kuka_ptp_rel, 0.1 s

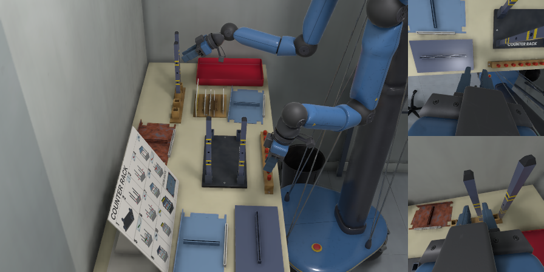R joints 21 5 95 17 -44 -20, 630 -381 238, 84 -11 -53, -13 -99 0, 29. L joints 27 -5 121 13 -107 -42, 403 327 223, 23 -12 -97, -35 -94 3, 25. Torso joints 794. Base. Camera 717 1419 1246, -7 -77 -63, -100 10 0

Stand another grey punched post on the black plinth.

R: PTP_REL {A1 0.00, A2 0.05, A3 -0.03, A4 -0.01, A5 -0.03, A6 0.01}
L: PTP_REL {A1 -0.03, A2 0.07, A3 -0.11, A4 -0.01, A5 0.04, A6 0.02}
SET_torso({t1 -8.7})
